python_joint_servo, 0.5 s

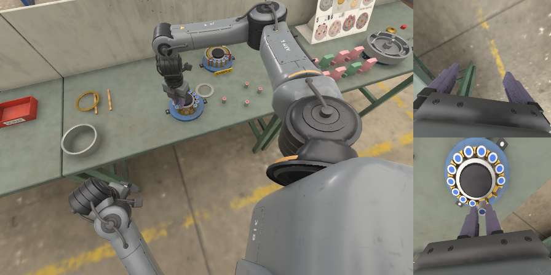R joints 77 74 -87 95 -81 -4 27, 430 -485 107, 0 0 -100, -99 11 0, 19. L joints 22 -10 -36 91 12 -115 26, 462 -35 85, 0 0 -100, 0 100 0, 94. Torso joints 444. Base. Head -73 64. Camera 178 -59 736, 12 -42 -90, -96 -29 0
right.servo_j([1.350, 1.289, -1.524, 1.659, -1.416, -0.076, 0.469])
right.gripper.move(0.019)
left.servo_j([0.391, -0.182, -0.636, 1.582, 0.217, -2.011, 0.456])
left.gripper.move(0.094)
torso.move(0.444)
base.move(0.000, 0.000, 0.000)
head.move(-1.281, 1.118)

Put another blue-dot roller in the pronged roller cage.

right.servo_j([1.288, 1.268, -1.544, 1.623, -1.335, -0.098, 0.449])
right.gripper.move(0.009)
